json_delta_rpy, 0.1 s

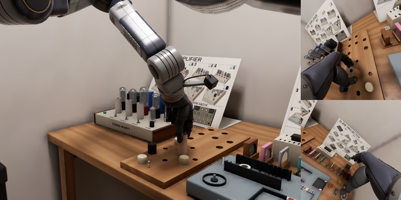R 481 -314 332, 0 0 -100, 100 0 0, 96, tips 15 -12 123, 21 106 124, 4 106 125, -13 107 122, -28 104 102. L 457 92 76, 0 0 -100, -93 -37 0, 36, tips 15 -22 124, 24 -73 125, 7 -72 126, -10 -40 66, -21 -39 60. Base. Camera -147 -355 342, 71 67 -22, 69 -73 0

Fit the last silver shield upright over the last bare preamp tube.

{"left": {"grip": 0.27, "thumb": {"thumb_x": 0.0, "thumb_y": -3.1, "thumb_z": 0.0}, "index": {"index_x": 0.0, "index_y": 2.6, "index_z": 0.0}, "middle": {"middle_x": 0.0, "middle_y": 3.1, "middle_z": 0.0}}}
